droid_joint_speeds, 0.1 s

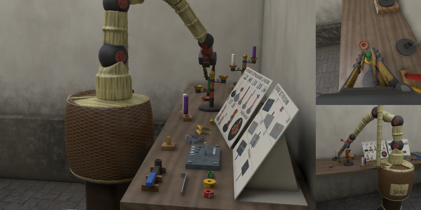R joints -63 5 51 79 68 26 85, 253 670 164, -12 64 -76, 99 17 -1, 22. Torso joints 263. Camera 945 -1457 499, -42 88 -22, 90 43 -1

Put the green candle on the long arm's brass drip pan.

[0.00, 0.00, 0.00, 0.00, 0.00, 0.00, 0.00, 0.75, 0.000]
